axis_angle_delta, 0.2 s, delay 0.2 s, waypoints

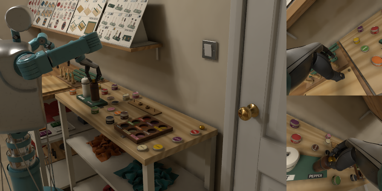R 465 -10 157, 0 0 -100, 88 -48 0, 16, tips 13 31 124, 25 60 125, 6 63 125. L 428 401 174, 1 -10 -100, -99 -10 0, 43, tips 15 -7 125, 15 -86 125, 6 -44 74. Base. Camera -211 -1596 656, 51 79 -34, 83 -55 -4

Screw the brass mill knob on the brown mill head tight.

right position: 0.1 -0.3 -0.2; rotation: 0.04 -0.07 -1.00 3.8; gripper: 0.1; thumb: 0.9 2.4 -0.9; index: -0.3 -1.2 -0.4; middle: 0.0 -1.0 -0.4
left position: 0.0 0.0 -0.1; rotation: 0.86 0.49 0.13 0.2; gripper: 4.3; thumb: 0.0 0.0 0.0; index: 0.0 0.0 0.0; middle: 0.0 0.0 0.0
